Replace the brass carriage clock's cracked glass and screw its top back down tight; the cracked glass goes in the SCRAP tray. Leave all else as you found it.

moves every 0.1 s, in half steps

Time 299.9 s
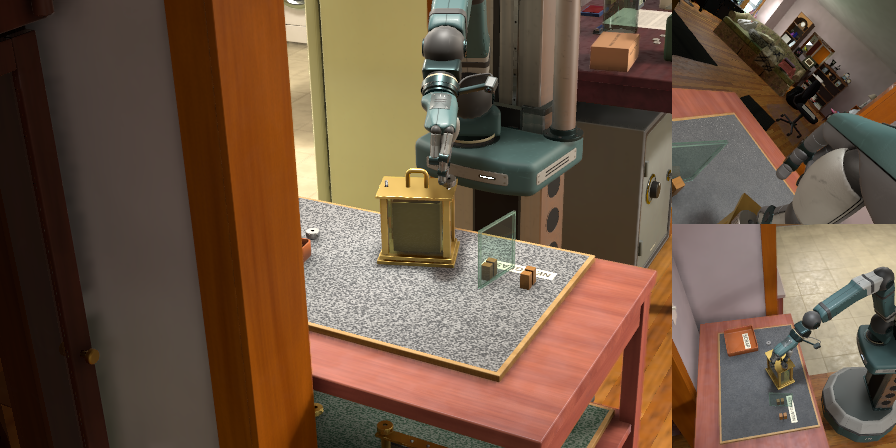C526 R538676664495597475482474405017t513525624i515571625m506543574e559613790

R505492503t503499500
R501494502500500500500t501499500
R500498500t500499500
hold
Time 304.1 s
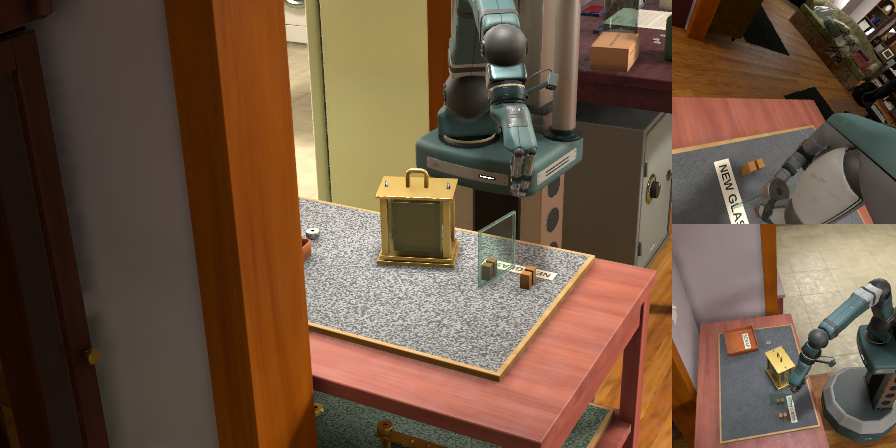C526 R569682664498600504504505400010t516529624i515564625m507545563e565619777

R575592483498486501500
R553598488498490501500
R536596493500494500500
R519576497
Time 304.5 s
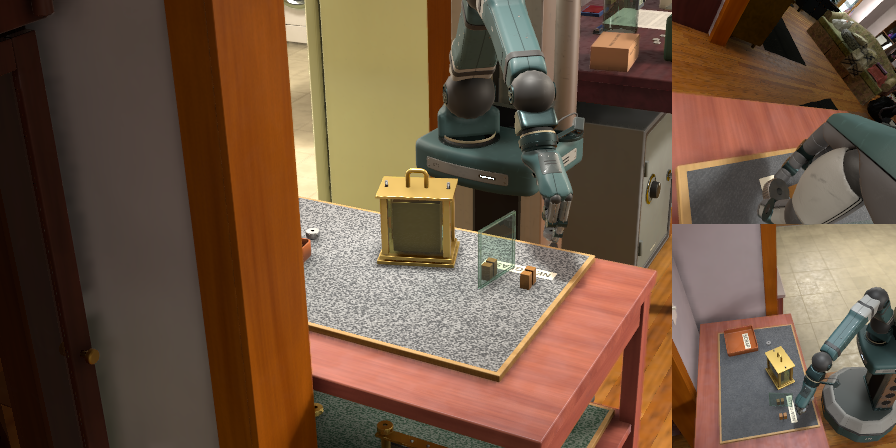C526 R583702660497600504513505401010t516529624i515564625m507545563e569624769

R507552499
R501528502
hold
hold
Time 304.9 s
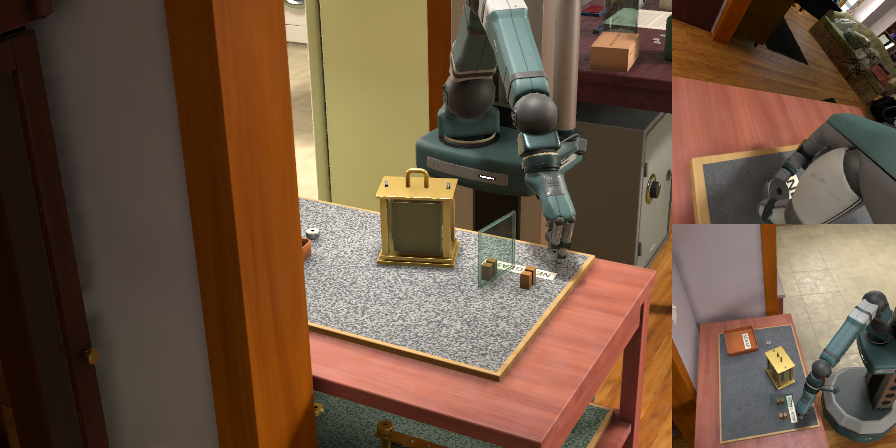C526 R585712660497600504514505401010t516529624i515564625m507545563e570626767

hold
hold
R500508500493506495500
R498518501489512491500
hold
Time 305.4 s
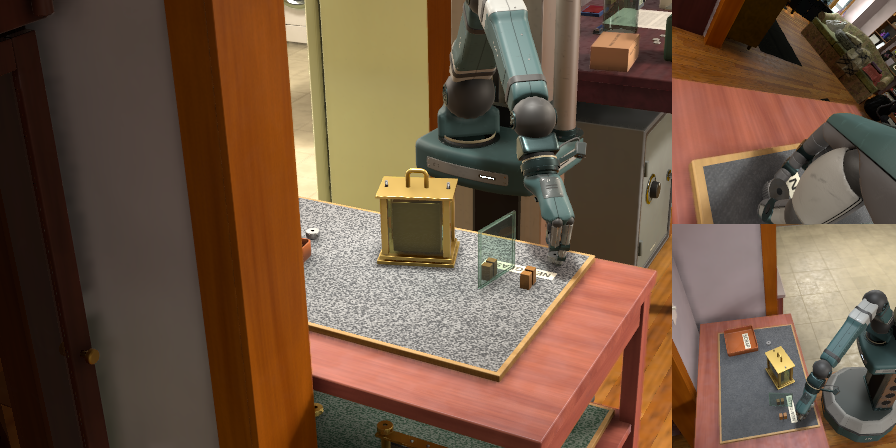C526 R585714660500600501510501400010t516529624i515564625m507545563e570625768

hold
R500500500
hold
Rt500508498i501493498
Rt500503499i500498499
Rt500499500i500501500
